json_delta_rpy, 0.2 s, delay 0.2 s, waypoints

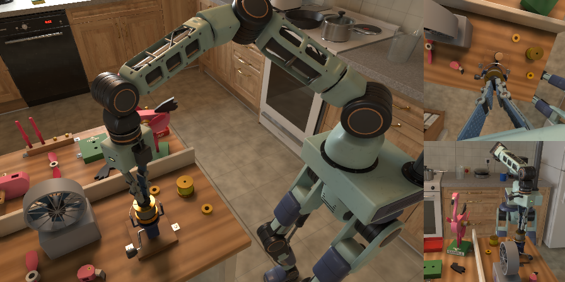R 587 -98 210, 0 1 -100, -83 -56 -1, 9. Base. Camera 592 390 761, -28 -71 -65, -93 38 -1

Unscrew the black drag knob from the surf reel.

{"arm": {"position": {"x": -1.3, "y": -3.8, "z": 1.9}, "rotation": {"roll": -0.3, "pitch": -0.5, "yaw": 46.6}, "grip": 0.00}, "base": {"forward": 0.0, "left": -0.2, "turn_left": 0.0}}
